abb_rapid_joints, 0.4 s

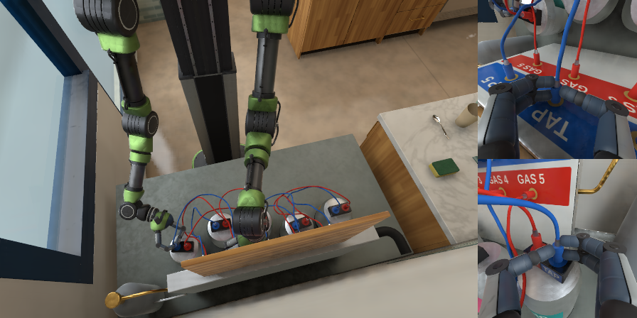R joints 23 11 48 81 -85 -28, 591 -207 207, 88 45 -17, 46 -88 7, 6, tips 0 -11 126, 12 11 130, -12 13 130. L joints -16 30 73 -12 -98 -69, 662 20 328, 20 -49 -85, -3 87 -50, 6, tips 0 11 126, 12 -11 130, -12 -14 131. Torso joints 821. Base. Camera 790 38 1250, -46 4 -89, 14 99 -3
T_ROB_R: MoveAbsJ [22.9,10.7,47.7,80.9,-85.0,-28.1], vmax, fine, tool0;
T_ROB_R: g_MoveTo 6.3;
T_ROB_R: Set_thumb [0.0,-11.5,126.2];
T_ROB_R: Set_index [11.5,11.1,129.9];
T_ROB_R: Set_middle [-11.5,12.8,130.2];
T_ROB_L: MoveAbsJ [-15.8,29.8,72.6,-12.4,-97.6,-68.6], vmax, fine, tool0;
T_ROB_L: g_MoveTo 6.3;
T_ROB_L: Set_thumb [0.0,11.0,126.1];
T_ROB_L: Set_index [11.5,-11.1,130.2];
T_ROB_L: Set_middle [-11.5,-13.6,130.7];
Set_torso [820.9];
Set_base [0.0,0.0,0.0];

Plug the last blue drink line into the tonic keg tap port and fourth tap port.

T_ROB_R: MoveAbsJ [23.0,10.5,47.9,80.9,-85.0,-27.8], vmax, fine, tool0;
T_ROB_R: g_MoveTo 19.5;
T_ROB_R: Set_thumb [0.0,-21.6,129.2];
T_ROB_R: Set_index [11.5,20.3,129.9];
T_ROB_R: Set_middle [-11.5,19.8,130.3];
T_ROB_L: MoveAbsJ [-15.7,30.0,72.5,-12.4,-97.8,-68.5], vmax, fine, tool0;
T_ROB_L: g_MoveTo 19.0;
T_ROB_L: Set_thumb [0.0,21.2,129.2];
T_ROB_L: Set_index [11.5,-20.2,130.3];
T_ROB_L: Set_middle [-11.5,-19.7,130.7];
